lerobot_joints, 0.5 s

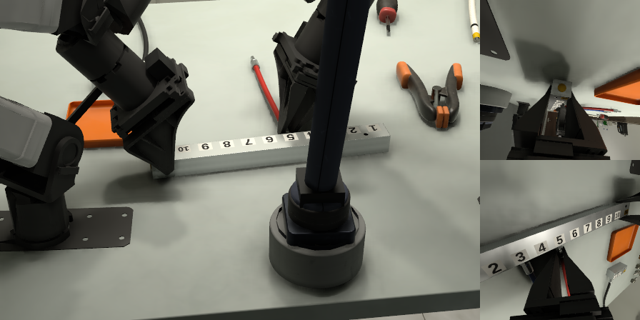R joints 48 12 121 28 68 43, 220 11 20, -7 47 -88, -13 87 48, 10. L joints 33 -46 160 38 63 -42, 166 168 18, 9 -61 -79, 99 13 1, 30. Camera -638 103 578, 82 -3 -58, -4 -100 -1
{"right_j1.pos": 47.7, "right_j2.pos": 12.1, "right_j3.pos": 121.0, "right_j4.pos": 27.7, "right_j5.pos": 68.4, "right_j6.pos": 42.7, "right_grip.pos": 13, "left_j1.pos": 33.4, "left_j2.pos": -45.8, "left_j3.pos": 159.8, "left_j4.pos": 38.4, "left_j5.pos": 62.6, "left_j6.pos": -42.2, "left_grip.pos": 40}

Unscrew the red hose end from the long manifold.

{"right_j1.pos": 42.3, "right_j2.pos": 9.7, "right_j3.pos": 132.6, "right_j4.pos": 9.5, "right_j5.pos": 55.4, "right_j6.pos": 42.6, "right_grip.pos": 8, "left_j1.pos": 33.4, "left_j2.pos": -45.8, "left_j3.pos": 159.8, "left_j4.pos": 38.4, "left_j5.pos": 62.6, "left_j6.pos": -42.3, "left_grip.pos": 26}
